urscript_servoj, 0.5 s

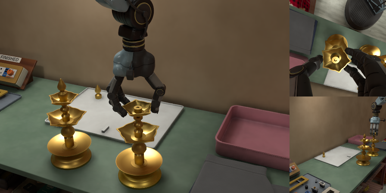R joints 1 17 2 116 0 48 -132, 614 8 258, 0 0 -100, -68 74 1, 85, tips 0 -56 176, 30 29 178, 0 52 178, -30 31 178. Torso joints 487. Base. Camera 47 -746 780, 55 69 -46, 78 -63 -2
servoj([0.0112, 0.2905, 0.0269, 2.0166, -0.0038, 0.8379, -2.2985])
rq_move(112)
set_thumb([0.000, -0.056, 0.176])
set_index([0.030, 0.029, 0.178])
set_middle([0.000, 0.052, 0.178])
set_ring([-0.030, 0.031, 0.178])
set_torso([0.487])
set_base([0.000, 0.000, 0.0000])

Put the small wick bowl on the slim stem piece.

servoj([0.0113, 0.3040, 0.0282, 2.0265, -0.0053, 0.8137, -2.2962])
rq_move(137)
set_thumb([0.000, -0.041, 0.175])
set_index([0.030, 0.021, 0.176])
set_middle([0.000, 0.044, 0.178])
set_ring([-0.030, 0.022, 0.176])
